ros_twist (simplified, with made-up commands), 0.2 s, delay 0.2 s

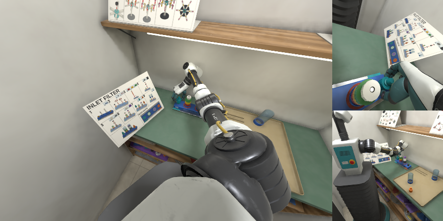R 462 -496 76, 0 0 -100, 28 96 0, 37, tips 15 21 125, 24 73 126, 7 73 125, -10 41 66, -21 39 59. Base. Head -38 50. Camera 59 -54 669, 49 -39 -78, -62 -79 1

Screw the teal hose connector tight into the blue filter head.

twist: {linear: {x: 0.000, y: 0.000, z: 0.000}, angular: {x: 0.00, y: 0.00, z: 0.00}}
gripper: {position: 0.034}
thumb: {thumb_x: 0.002, thumb_y: 0.016, thumb_z: 0.000}
index: {index_x: 0.000, index_y: -0.017, index_z: 0.000}
middle: {middle_x: 0.000, middle_y: -0.012, middle_z: 0.000}
ring: {ring_x: 0.000, ring_y: 0.000, ring_z: 0.000}
little: {little_x: 0.000, little_y: 0.000, little_z: 0.000}
cmd_vel: {linear: {x: 0.000, y: 0.000}, angular: {z: 0.00}}
head: {pan: 0.00, tilt: 0.00}
